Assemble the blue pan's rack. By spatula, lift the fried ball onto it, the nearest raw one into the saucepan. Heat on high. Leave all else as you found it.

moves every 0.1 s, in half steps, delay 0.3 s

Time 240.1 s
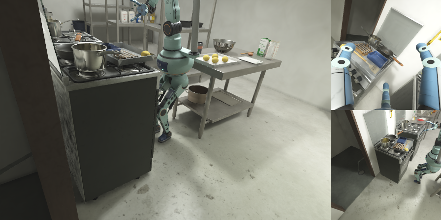C529 R444532687463507407407502538142t500418647i571541647m429541647e499465694

hold
B501503499
B504510496
B507518493
B510524491
B511526490
B509523491
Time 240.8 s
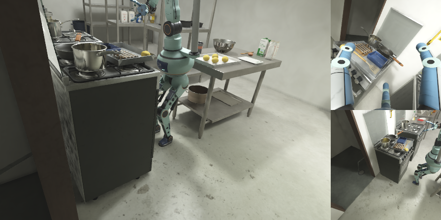C529 R445532684462506408408502539142t500418647i571541647m429541647e500465691

B506516493
B503507497
hold
hold
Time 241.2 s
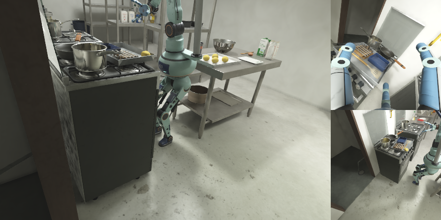C529 R448532674459507409409502541142t500418647i571541647m429541647e503465681

hold
hold
hold
hold
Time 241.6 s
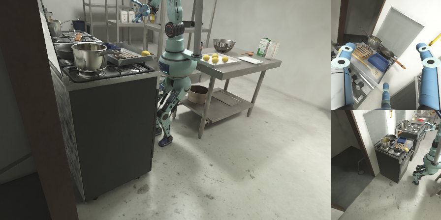C529 R447532675459507409409502541142t500418647i571541647m429541647e503465681

R498502494502494499500t500504500i496498500m504498500
R496502483506488498500t500512500i490494500m510494500
R491504468511478495500i490494500m510494500
R487508451516466494500t500509499i491495499m509495499
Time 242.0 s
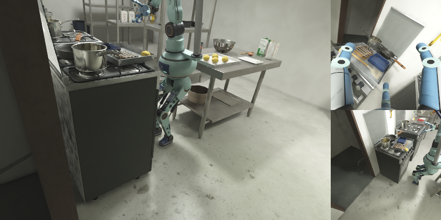C529 R448532674461507408408502540142t500419647i570540647m430540647e503465681

R484510439518458495500t500506500i491495500m509495500
R484512432521454496500t500506500i490495500m510495500
R482514426524454496500t500506500i490494500m510494500
R480514420525454498500t500507500i490494500m510494500
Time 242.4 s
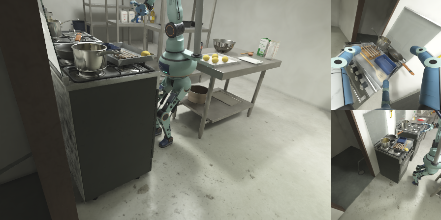C529 R446534664484518403401502517116t500433647i557533647m443533647e502465679

R482516418526456500500t500507500i490494500m510494500
R481516417526456502500t500508500i490494500m510494500
R482516418525460505500t500508500i490494500m510494500
R482518416526464507500t500509500i490494500m510494500
